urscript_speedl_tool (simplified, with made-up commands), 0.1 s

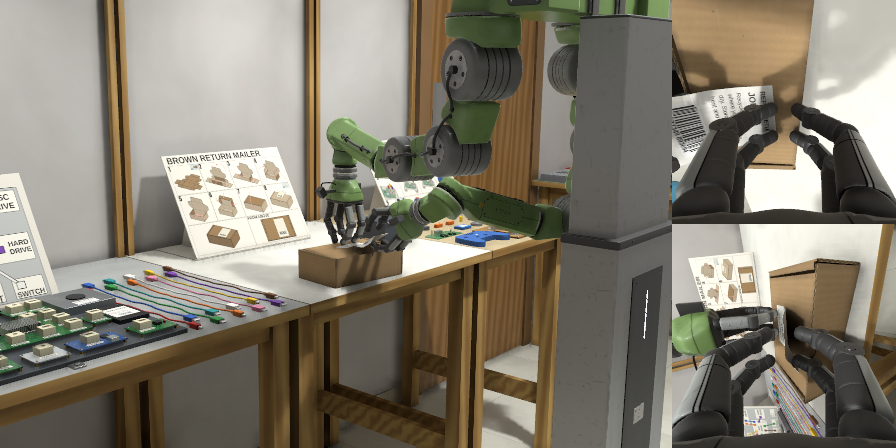R 100 388 1955, -59 46 67, 30 89 -35, 22, tips 18 -19 147, 18 19 146, -18 17 146, -18 -19 146. L 23 413 2042, 0 100 0, -66 0 75, 14, tips 18 15 147, 18 -15 146, -18 -14 146, -18 15 147. Base. Camera 500, 0 18 98, 100 0 0

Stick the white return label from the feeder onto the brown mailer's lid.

right: speedl(in_tool([0.000, 0.000, 0.000, 0.00, 0.00, 0.00]), a=5)
right: rq_move(210)
right: set_thumb([0.000, 0.000, 0.000])
right: set_index([0.000, 0.000, 0.000])
right: set_middle([0.000, 0.012, 0.002])
right: set_ring([0.000, 0.000, 0.000])
left: speedl(in_tool([0.000, 0.000, 0.000, 0.00, 0.00, 0.00]), a=5)
left: rq_move(216)
left: set_thumb([0.000, 0.000, 0.000])
left: set_index([0.000, 0.000, 0.000])
left: set_middle([0.000, 0.000, 0.000])
left: set_ring([0.000, 0.000, 0.000])
set_base([0.000, 0.000, 0.00])
